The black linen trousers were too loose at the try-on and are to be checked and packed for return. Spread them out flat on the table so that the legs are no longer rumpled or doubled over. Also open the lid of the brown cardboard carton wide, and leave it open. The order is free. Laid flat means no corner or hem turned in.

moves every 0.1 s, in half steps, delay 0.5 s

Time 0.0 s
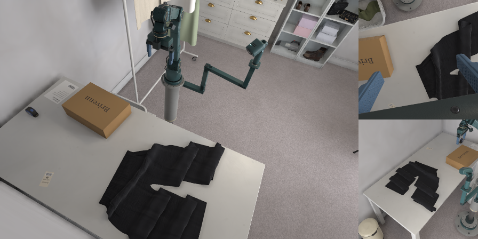C553 R485668471500600500591500458110

hold
R514524482497506501500
R534560457493518501500
R539566453493520501500
R529544468495514502500
R518526480496508500500
R513520484496506500500
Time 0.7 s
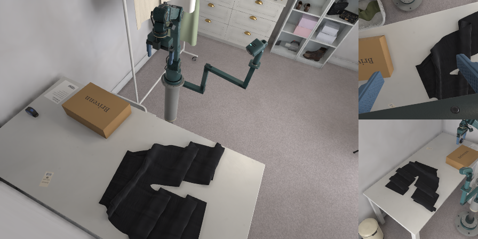C553 R485668470500600499590500457110

R512520486496506500500
R513520484498506499500
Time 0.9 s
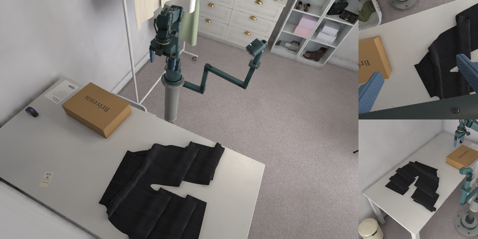C553 R489676465499600497587499451110

R513520484498506499500
R513522484497506501500
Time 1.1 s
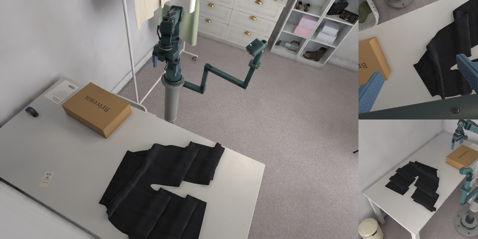C553 R492680462498600495585499447110

R512520486497506501500
R509516487498506499500
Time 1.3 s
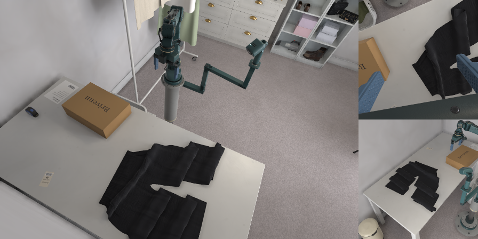C553 R493682461498600494584498445110

R506512494
hold
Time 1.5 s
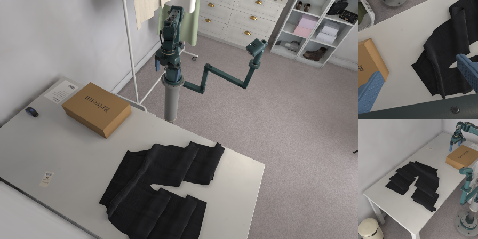C553 R494683460499600493583497444110

R502502501
hold
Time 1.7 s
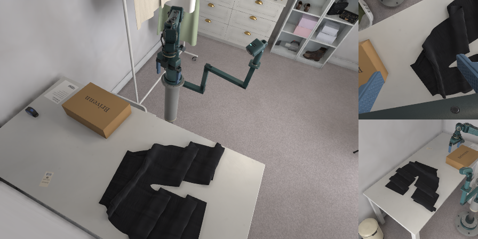C553 R496686457499600492581497442110

hold
hold
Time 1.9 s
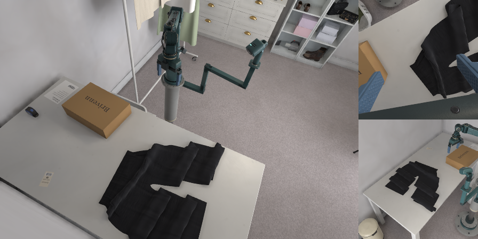C553 R497687456499600492580496440110

hold
hold
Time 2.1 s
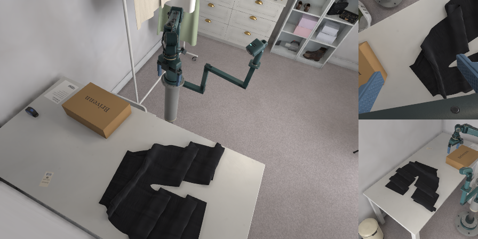C553 R497688456499600492580496440110

R506510494501502498500
R514520487499506497500
R517524484498508495500
R517522484497508496500
R517524484497506496500
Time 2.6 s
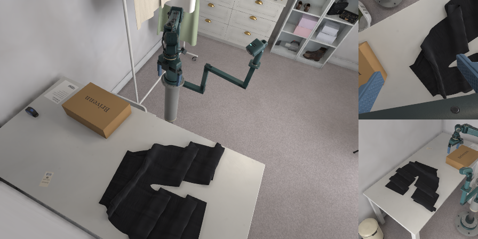C553 R497688456499600492580496440110

R517524484497506496500
R517524484497506496500
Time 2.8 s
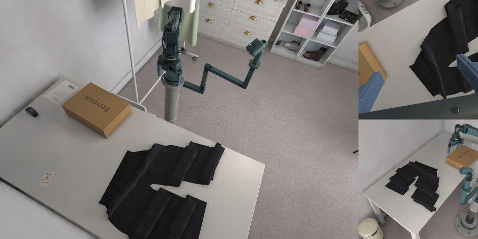C553 R497689456499600492580496440110

R526536477497510494500
R544560460494518490500
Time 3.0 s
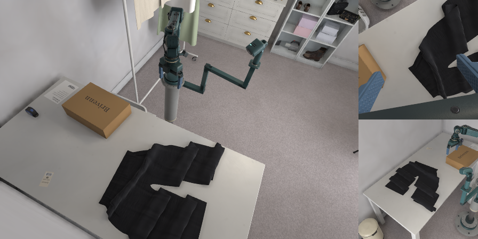C553 R499691454500600491578494437110

R560582448492524485500
R565588446493526483500
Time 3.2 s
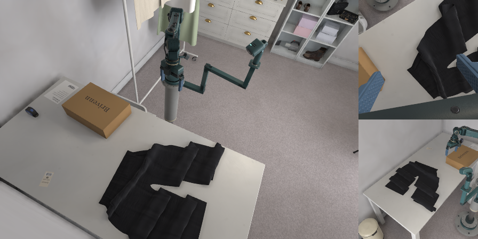C553 R501694452502600491576493436110

R568588446494528481500
R568588446495528479500
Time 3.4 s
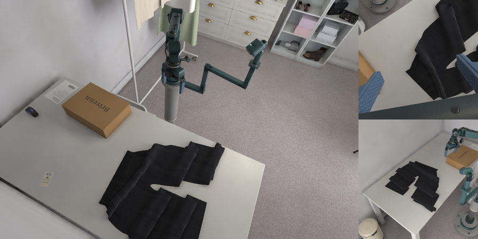C553 R502696451502599490575492434110

R567588447498528478500
R569590451498528478500
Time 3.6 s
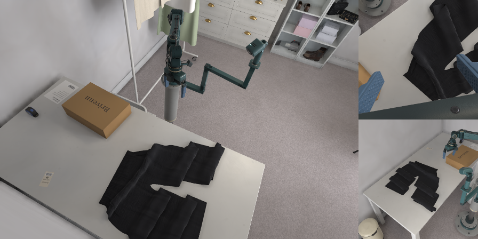C553 R507702447505599487570487430110

R571590452499528477500
R571590452502530476500
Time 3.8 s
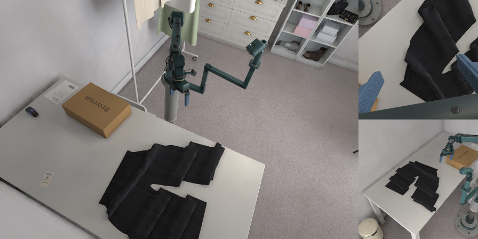C553 R514712441510598484562482424110

R570590454504530475500
R569588455505530473500
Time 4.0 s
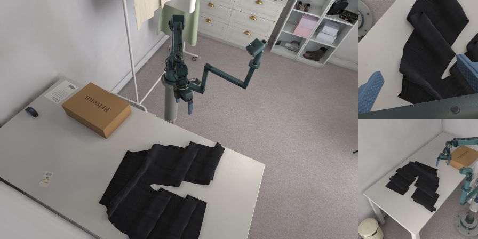C553 R521721435515597482552476418110

R569588455506530472500
R574590456509530471500
